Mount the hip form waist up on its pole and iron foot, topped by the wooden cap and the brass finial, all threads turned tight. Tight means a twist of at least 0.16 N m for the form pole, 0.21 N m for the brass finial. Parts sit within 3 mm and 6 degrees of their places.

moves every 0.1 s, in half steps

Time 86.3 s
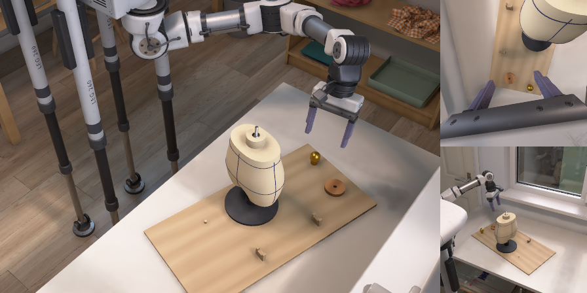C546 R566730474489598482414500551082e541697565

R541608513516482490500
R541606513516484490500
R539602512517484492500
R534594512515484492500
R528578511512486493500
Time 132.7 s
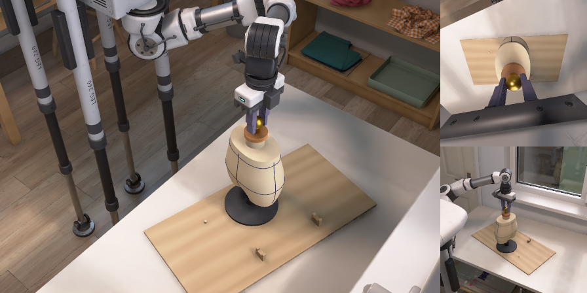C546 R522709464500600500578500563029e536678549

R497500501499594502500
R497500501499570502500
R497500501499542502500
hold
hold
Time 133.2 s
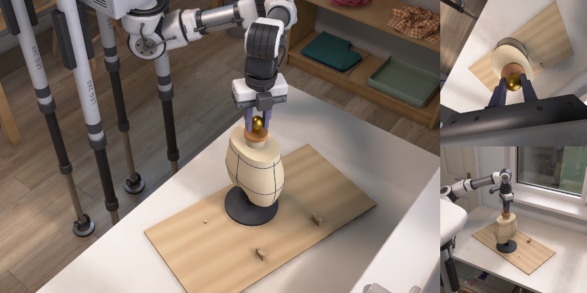C546 R522709464501600500597500523029e537681548

R497500501499500502510
R497500501499500502509
hold
hold
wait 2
R500502500500498500500
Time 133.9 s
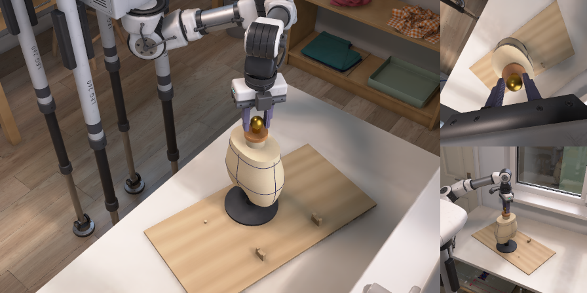C546 R521709465500600500597500522038e537681549

R500500500500480500500
R500500500500458500500
R500500500500430500500
R500500500500406500500e488466512
R500498500502394501500
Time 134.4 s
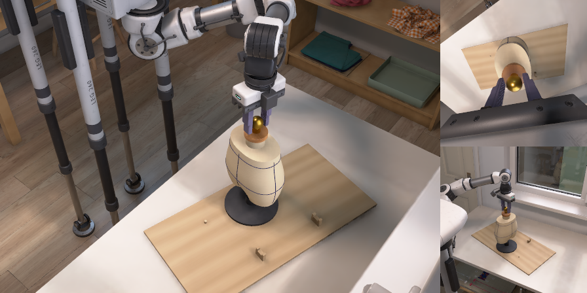C546 R521709464500600499576500566038e535676550

R500498500502392501500
R500500500500392500500
R502500501500392500500e494486508
R502500501500390500500
R501500498500390500500e501502498
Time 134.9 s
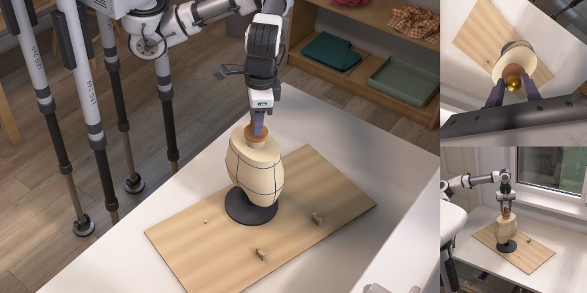C546 R522709465500600500485500599038e532669553

R498500499502392501500
R498500499501392503500e503506499
R500498500500390500500e501500503
R500500500500390500500e504508500
R500500500500392500500
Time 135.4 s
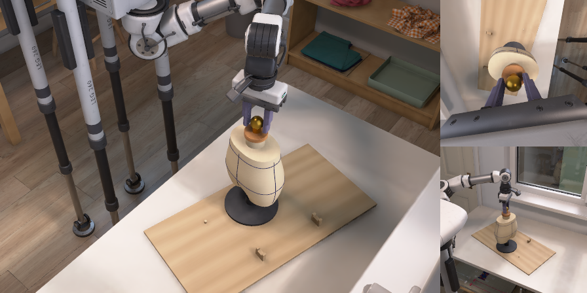C546 R521709464500600500408500540038e533670552

R500502500502392501500e500502500
R500500500502392501500e504506497
R500500500502392501500e504508497
R500500500500390500500e500500500
R500500500500392500500e500502500
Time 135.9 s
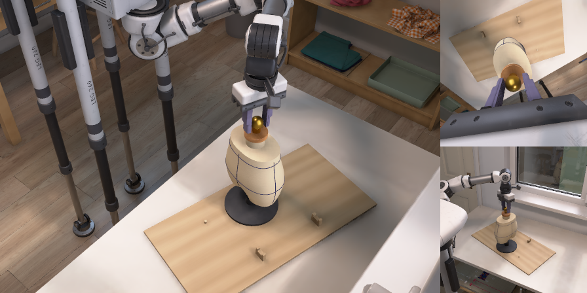C546 R521709464500600500417500444038e533670552

R500500500500408500500
R500500500502432501500e497494501
R500500500502460501500
R500500500e504506497
hold
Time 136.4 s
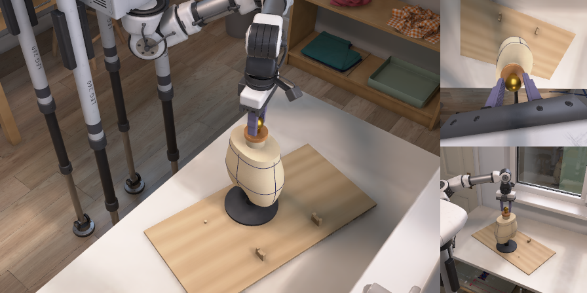C546 R521709464500600500457500410038e532669552

R500500500500502500486
hold
hold
hold
hold
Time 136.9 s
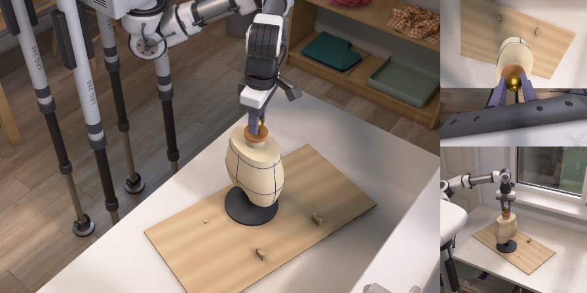C546 R522709465499600500456500410029e533670552

hold
hold
R500500500498516499494
R498500499498538499500
R498500499498566499500
R498500499498590499500
